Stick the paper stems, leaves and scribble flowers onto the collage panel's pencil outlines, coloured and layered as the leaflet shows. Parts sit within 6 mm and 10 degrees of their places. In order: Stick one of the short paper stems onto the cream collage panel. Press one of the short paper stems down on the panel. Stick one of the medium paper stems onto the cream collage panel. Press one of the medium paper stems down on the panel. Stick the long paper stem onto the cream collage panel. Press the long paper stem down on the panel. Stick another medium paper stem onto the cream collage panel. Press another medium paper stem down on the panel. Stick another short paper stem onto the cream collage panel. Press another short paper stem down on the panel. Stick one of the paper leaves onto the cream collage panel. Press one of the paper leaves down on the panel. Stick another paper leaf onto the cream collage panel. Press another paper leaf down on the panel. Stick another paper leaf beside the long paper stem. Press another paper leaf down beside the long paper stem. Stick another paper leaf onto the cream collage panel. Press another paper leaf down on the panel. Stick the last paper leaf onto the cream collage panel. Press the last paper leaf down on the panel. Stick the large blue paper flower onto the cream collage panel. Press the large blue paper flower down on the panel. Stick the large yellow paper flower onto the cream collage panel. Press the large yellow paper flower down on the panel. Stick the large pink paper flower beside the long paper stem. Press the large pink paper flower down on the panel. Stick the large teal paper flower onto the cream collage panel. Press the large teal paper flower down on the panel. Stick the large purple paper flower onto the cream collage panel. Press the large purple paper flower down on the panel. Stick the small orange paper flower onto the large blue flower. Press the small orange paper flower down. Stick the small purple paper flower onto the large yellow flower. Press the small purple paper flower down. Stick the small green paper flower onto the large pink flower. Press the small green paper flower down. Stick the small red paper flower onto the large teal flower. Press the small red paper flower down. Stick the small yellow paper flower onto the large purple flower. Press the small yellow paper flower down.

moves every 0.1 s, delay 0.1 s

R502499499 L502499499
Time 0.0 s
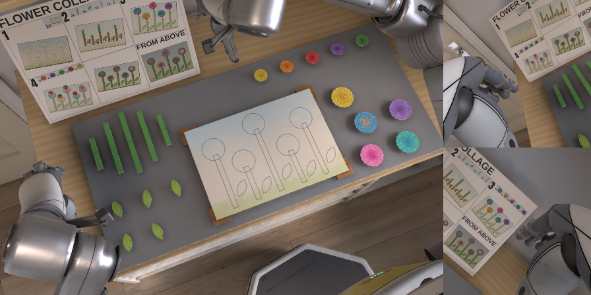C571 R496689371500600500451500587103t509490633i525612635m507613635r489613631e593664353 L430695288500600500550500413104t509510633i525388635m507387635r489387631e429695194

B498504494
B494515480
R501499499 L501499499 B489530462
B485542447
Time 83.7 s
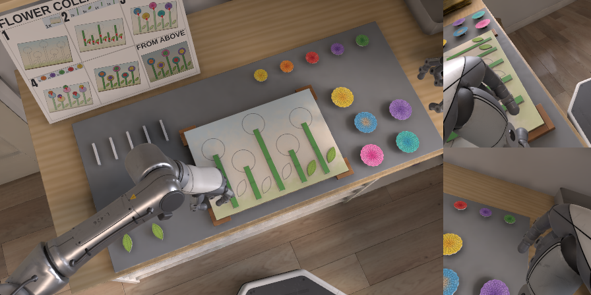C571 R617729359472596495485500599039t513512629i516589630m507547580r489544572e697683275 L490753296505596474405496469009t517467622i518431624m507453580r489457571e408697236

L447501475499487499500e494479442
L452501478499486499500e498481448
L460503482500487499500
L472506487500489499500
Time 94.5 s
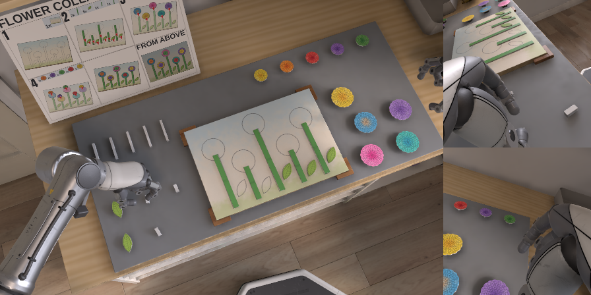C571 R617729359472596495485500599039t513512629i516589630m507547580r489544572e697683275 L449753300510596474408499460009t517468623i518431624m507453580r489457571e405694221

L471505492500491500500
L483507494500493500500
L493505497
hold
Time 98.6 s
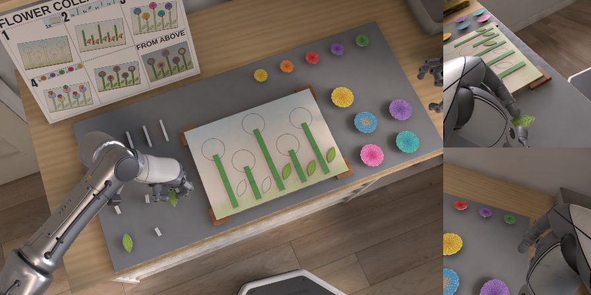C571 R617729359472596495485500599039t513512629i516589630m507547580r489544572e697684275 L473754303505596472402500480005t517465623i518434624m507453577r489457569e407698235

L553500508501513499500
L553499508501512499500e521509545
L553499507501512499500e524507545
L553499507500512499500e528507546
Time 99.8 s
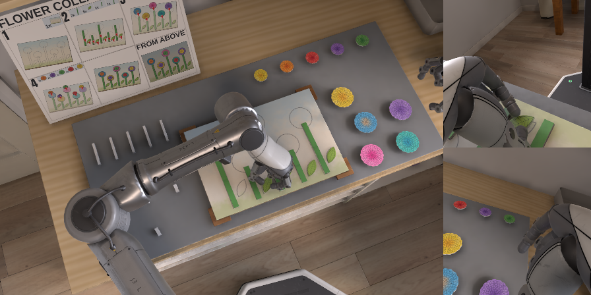C571 R617729359472596495485500599039t513512629i516589630m507547580r489544572e697683275 L526760311491596472405500531005t517465622i518434624m507454577r489457569e439710282

L499504498
hold
L499500499
hold
hold
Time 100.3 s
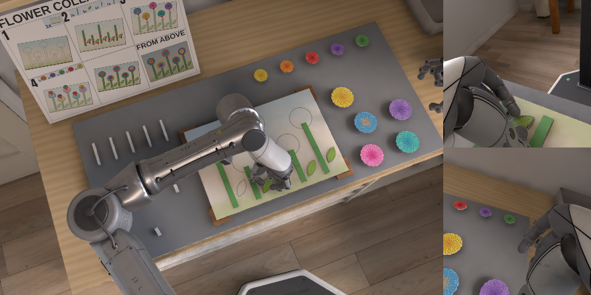C571 R617729359472596495485500599039t513512629i516589630m507547580r489544572e697683275 L526761311490596473406500533006t517465622i518434624m507453578r489457569e440712283

Lt500499500i500501500
Lt500501500i500501500
Li500499500
hold
Lt500502500i500498500
Li500498500
Li500497500
Lt500501500i499498500
L500497499
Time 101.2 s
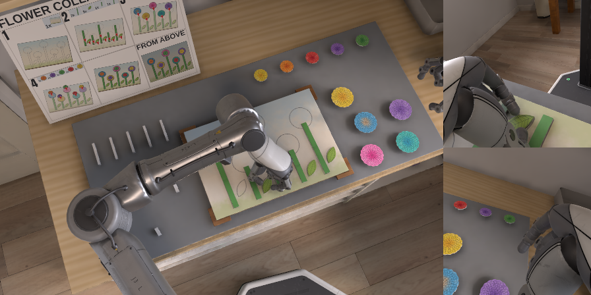C571 R617729359472596495485500599039t513512629i516589630m507547580r489544572e697683275 L526762311490596473406500533008t517467622i518431624m507453578r489457569e440712283

L500494499
L497493500501500503500m500500501r500500501
L492496501503500508500r500500502
L491499502504500510500m500500502
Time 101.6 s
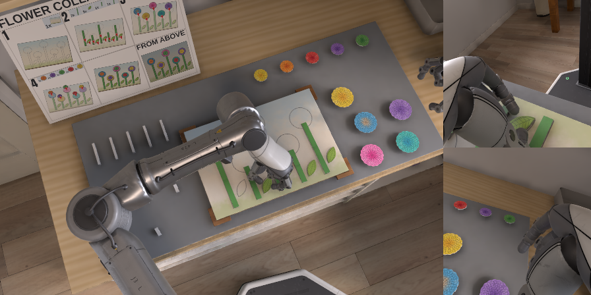C571 R617729359472596495485500599039t513512629i516589630m507547580r489544572e697683275 L526760312488596474406497533009t517467622i518431624m507453578r489457569e440710283

L495502500i500501500
L498505499r500500501
L499505499
L499505499e503500502
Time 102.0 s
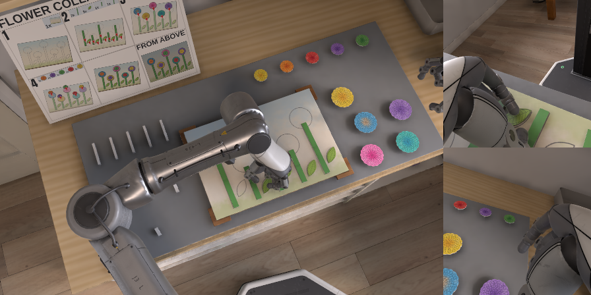C571 R617729359472596495485500599039t513512629i516589630m507547580r489544572e697683275 L524761312481595477406489533009t517468622i518432623m507454580r489457571e441708284

hold
hold
Li499498502
Li499497503
L497500499
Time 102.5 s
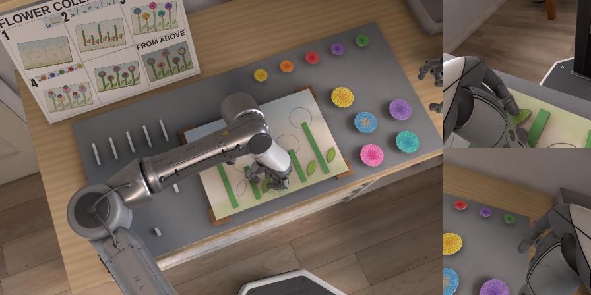C571 R617729359472596495485500599039t513512629i516589630m507547580r489544572e697683275 L524761312481595477406489533008t517468622i518433622m507454580r489457571e441707284

L497495499i499497503
L493489497500498500500i499497503
L486482493500495499500
L474481487500492499500i500501499
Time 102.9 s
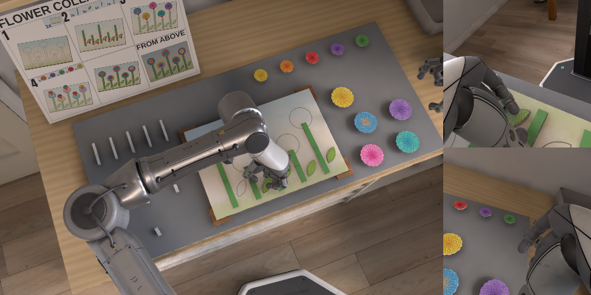C571 R617730359472596495485500599039t513512629i516589630m507547580r489544572e697683275 L522758312481595476406489531010t517468622i518430626m507453580r489457571e440706283

L462486482500490498500
L453492478500489498500e460492457
L448496476499489498500i500501499e460492451
L446499475499489498500e463492447
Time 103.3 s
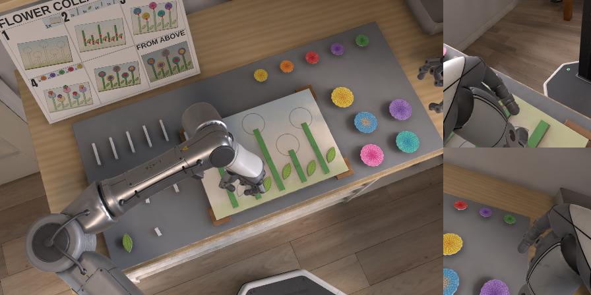C571 R617729359472596495485500599039t513512629i516589630m507547580r489544572e697683275 L507753305487596475402492517009t517468622i518431624m507453580r489457571e426702270

L444500475499489498500
L444500474499489498500
L444499474499489499500
L444500474500489499500
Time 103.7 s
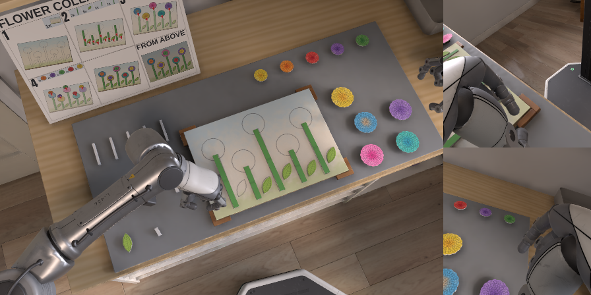C571 R617729359472596495485500599039t513512629i516589630m507547580r489544572e697683275 L484753295495596473400495502009t517468622i518431624m507453580r489457571e411699246

L445500474500489498500e486484442
L445500475499489498500e491482446
L444500475499489499500
L448501476499489499500
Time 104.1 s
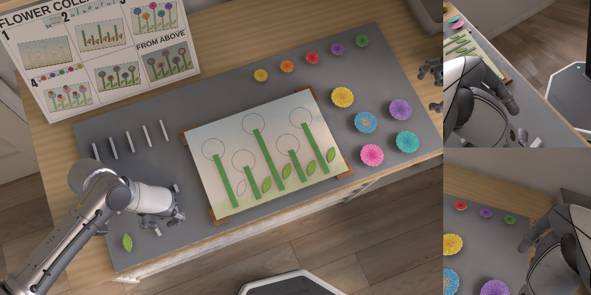C571 R617729359472596495485500599039t513512629i516589630m507547580r489544572e697683275 L462753285502596472401498485009t517468622i518431624m507453580r489457571e405692221

L455502479500489499500
L466504484500491499500
L479507490499493499500
L489506495499495499500
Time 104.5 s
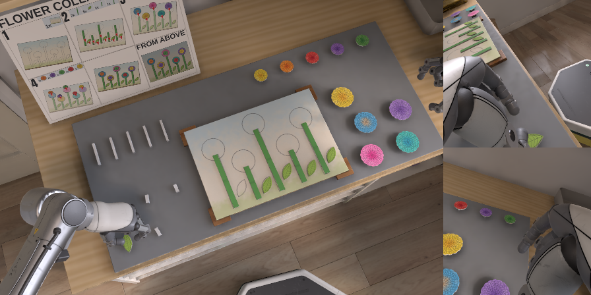C571 R617729359472596495485500599039t513512629i516589630m507547580r489544572e697683275 L445755277508596473404500471009t517468622i518431624m507453580r489457571e405686205

L496503498
hold
hold
hold
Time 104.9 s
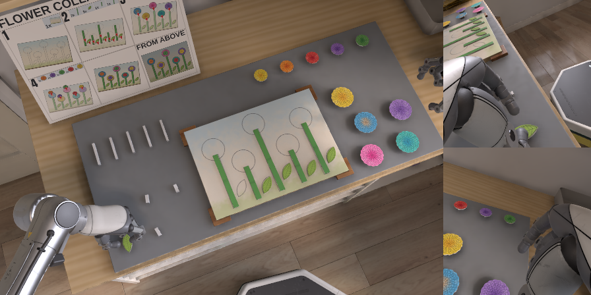C571 R617729359472596495485500599039t513512629i516589630m507547580r489544572e697683275 L444756277510596473405500468009t517468622i518431624m507453580r489457571e405686203

L501505499t500501500i500498500
L501510499
L501513499500500501500
L501511499
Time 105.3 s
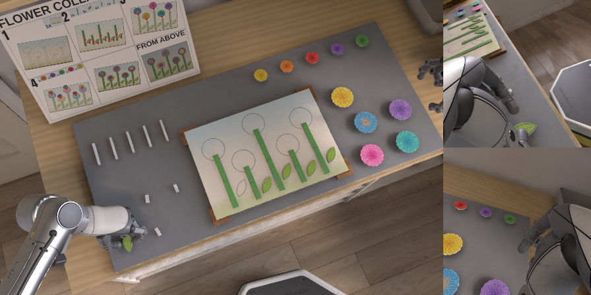C571 R617729359472596495485500599039t513512629i516589630m507547580r489544572e697683275 L444759277509596473405500468010t517468622i518430624m507453580r489457571e405687203

L501509499
L500506499
hold
hold
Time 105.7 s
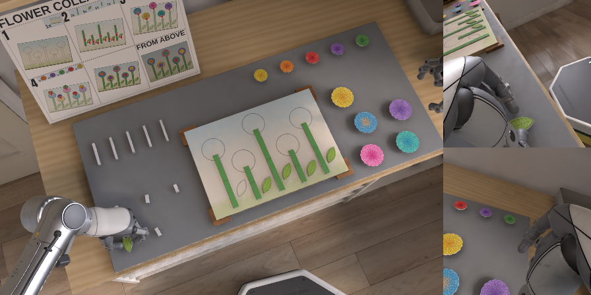C571 R617729359472596495485500599039t513512629i516589630m507547580r489544572e697683275 L444763277509596473405499468011t517468622i518430624m507453580r489457571e404688204

hold
Lt500496500i500504500
Lt501495500i500505500
Lt501495500
Lt500499500i501505500
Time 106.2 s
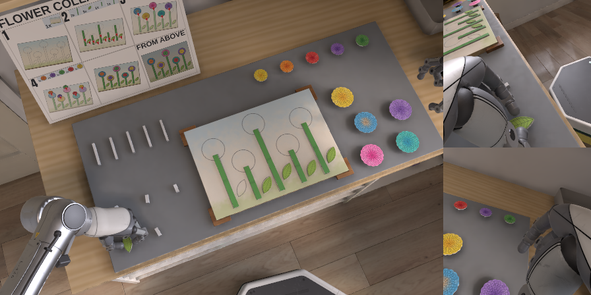C571 R617729359472596495485500599039t513512629i516589630m507547580r489544572e697683275 L444763277509596473405499468007t517466623i518433624m507453580r489457571e404688204

Li501505500
Li501505500
Lt501496499i500502499
Lm500500498r500500498
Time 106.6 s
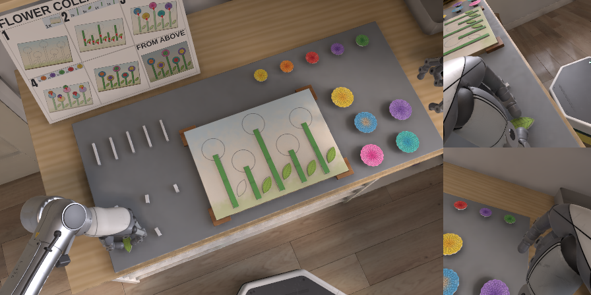C571 R617729359472596495485500599039t513512629i516589630m507547580r489544572e697683275 L444762277509596473405499468006t517467623i519437625m507453580r489457571e404688204

L500498499r500500497
L500495499i500501499m500500497
L501493499
hold
hold
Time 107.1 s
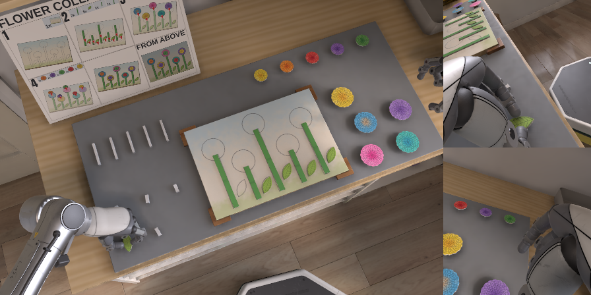C571 R617729359472596495485500599039t513512629i516589630m507547580r489544572e697683275 L444761277509596473405499468005t517465623i518435624m507453577r489457568e404688204

hold
L501493501500502500500
L506486503500505500500t500498499r500499499
L518483508500508500500
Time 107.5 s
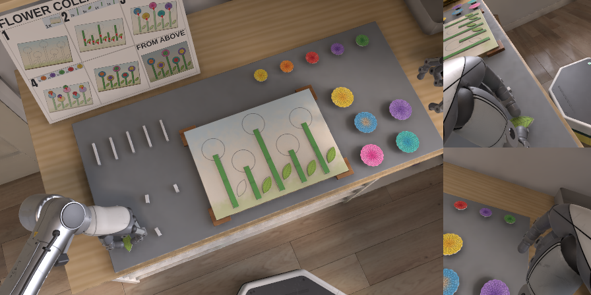C571 R617729359472596495485500599039t513512629i516589630m507547580r489544572e697683275 L444759277508596473405499470005t517465623i518435624m507453577r489457568e404687204

L532485514500510500500
L544490520500511500500r500500501e499513538
L551495524500511500500m500500501e502514549
L554498525500511499500
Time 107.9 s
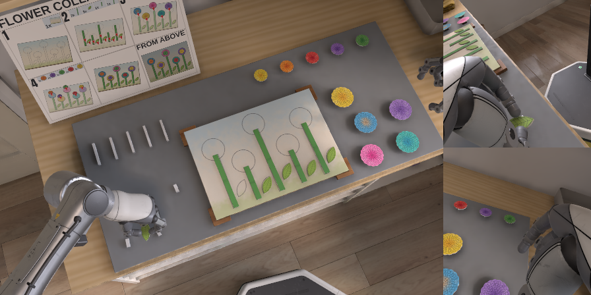C571 R617729359472596495485500599039t513512629i516589630m507547580r489544572e697683275 L458754283504596472401499484005t517465623i518435624m507453577r489456568e404691213

L554499526500510499500
L554499525501510499500
L554499525501511500500
L554499525501511500500
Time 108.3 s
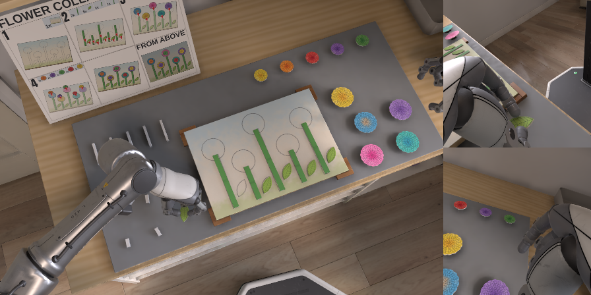C571 R617729359472596495485500599039t513512629i516589630m507547580r489544572e697683275 L480754294500596471400499499005t517465623i518435624m507453577r489456568e408698236

L554499525501510499500e527511558
L551502523501510499500
L546504521501511499500
L537509516501511499500
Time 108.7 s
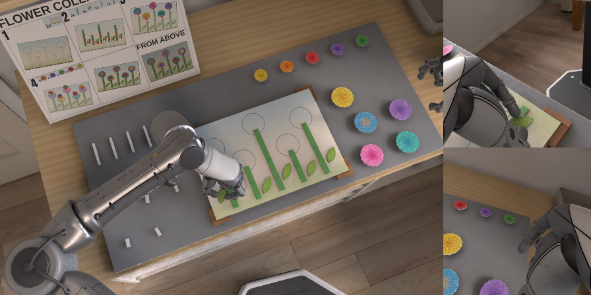C571 R617729359472596495485500599039t513512629i516589630m507547580r489544572e697683275 L501754304495596471401499515005t517465623i518435624m507453577r489456569e418703259

L526513511501510499500
L514514505500508500500
L505512502500505500500
L501508500
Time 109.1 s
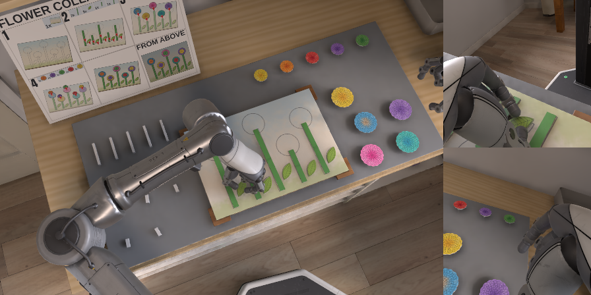C571 R617729359472596495485500599039t513512629i516589630m507547580r489544572e697683275 L511759309492596472404500528005t517465623i518435624m507453577r489456569e429708272

L499505499501501499500
hold
L499500499501500500500
hold
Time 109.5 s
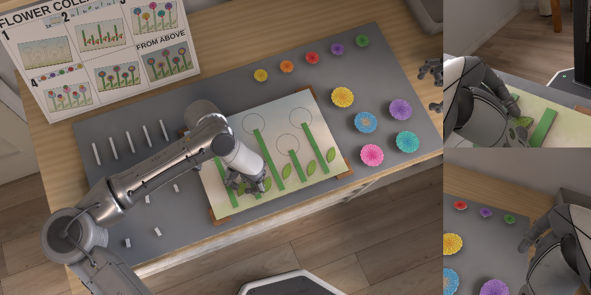C571 R617729359472596495485500599039t513512629i516589630m507547580r489544572e697683275 L511761309492596473404500529005t517465623i518435624m507453577r489456569e429710273

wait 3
L498500499
hold
hold
Lr500500501
hold
Lt500499500i500502499
Li500501500r500500499
Lt500501500i500499500r500500499
hold
Lt500502500i500499500
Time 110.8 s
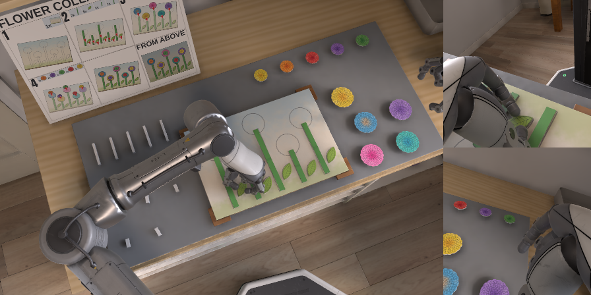C571 R617729359472596495485500599039t513512629i516589630m507547580r489544572e697683275 L511762309492596473404500529006t517465622i518433624m507453577r489456568e429710273

Lt500502500i500498500
Lt500502500
Li500498500
L499498499i499498500
L499495499
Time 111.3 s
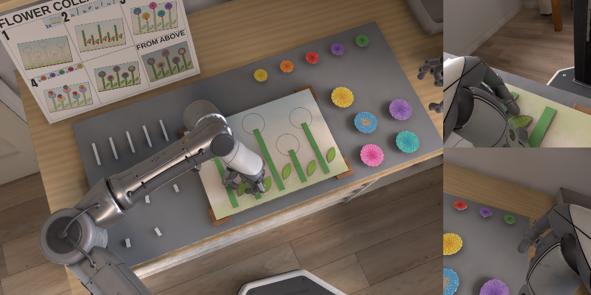C571 R617729359472596495485500599039t513512629i516589630m507547580r489544572e697683275 L511762309492596473404500529008t517467622i519432624m507453577r489456568e429710273

L499492499500500501500r500500501
L495494501502500506500m500500502r500500502
L492498502503500510500i500501500e504486505
L493502502502500508500r500501502
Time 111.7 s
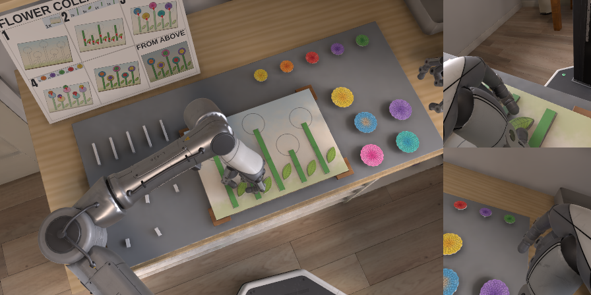C571 R617729359472596495485500599039t513512629i516589630m507547580r489544572e697683275 L510760309489596474404497529009t517467622i518430624m507453578r489456569e429708273

L497504500501500504500m499499501
L499505499
L499504499
L499504499m500500501
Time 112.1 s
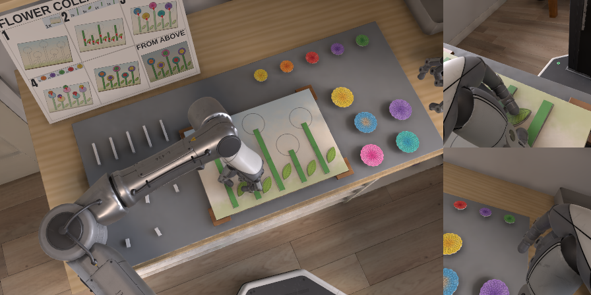C571 R617729359472596495485500599039t513512629i516589630m507547580r489544572e697683275 L508761310481595476405489529009t517467622i518432623m507453579r489457571e430706274

hold
Li499498502
hold
R498500499 L498502499
R493504497 L498497499i499497503
R488509496 L498491499
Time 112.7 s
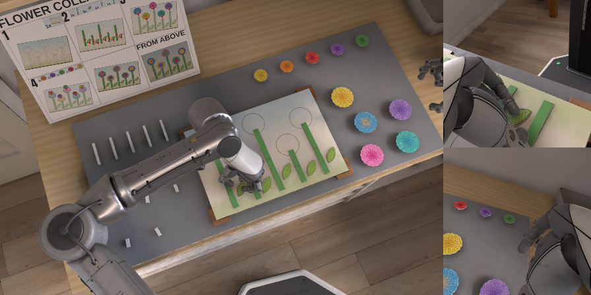C571 R617729359472596495485500599039t513512629i516589630m507547580r489544572e697683275 L508761310482595476405489529008t517467622i518433622m507453580r489457571e430706274

R482514495 L498480499500497499500
R479516493 L498469498500493499500
R478517492 L493459497500490498500i500501499
R478517492 L486456495500488498500e486476482
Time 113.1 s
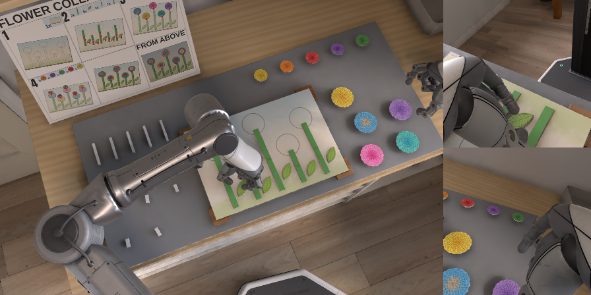C571 R611735358472596495485500599039t513512629i516589630m507547580r489544572e696685279 L508754310483595475404489524010t517467622i518430625m507453580r489457571e429702273

R478518493 L474459493500488498500e480475472
R477518493 L463468490500488498500i500501499
R477518494 L455479489500488498500
R477518494 L451489488500487498500
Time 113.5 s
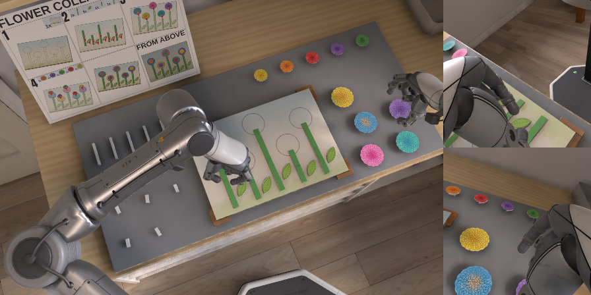C571 R602743355472596495485500599039t513512629i516589630m507547580r489544572e693690285 L499738308490596474401492508009t517467622i518431624m507453580r489457571e421693262

R479520494501500500500 L450494487500488498500
R481520493 L449495486499488498500e481493455
R486518495 L449495487499488498500
R492514497 L450496487500488499500
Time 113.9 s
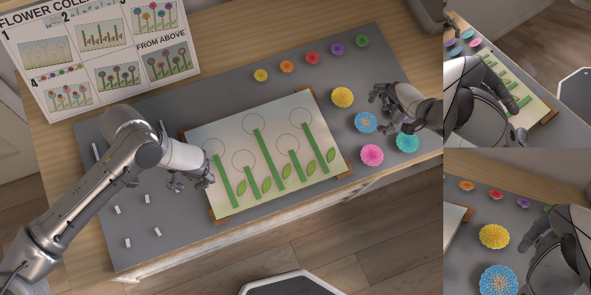C571 R593751353472596496485500599039t513512629i516589630m507547580r489544572e690695292 L479735303498596473401495490009t517467622i518431624m507453580r489457571e411690243

R497508498 L450496487500488499500
L451496487500488499500
L454496488500488499500
R500499499 L459496489499488499500
